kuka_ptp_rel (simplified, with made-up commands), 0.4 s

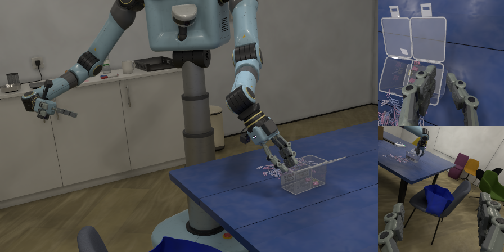R joints 11 37 59 -57 85 -127, 469 -354 195, 38 92 -10, 87 -32 38, 104. L joints 39 11 43 -27 -73 53, 588 489 81, 10 57 -81, 82 -52 -26, 18. Torso joints 532. Camera 1722 669 548, -89 -37 -28, -36 93 -9

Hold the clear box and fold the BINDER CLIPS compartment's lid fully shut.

L: PTP_REL {A1 1.85, A2 -0.41, A3 -6.86, A4 -1.42, A5 4.44, A6 2.56}
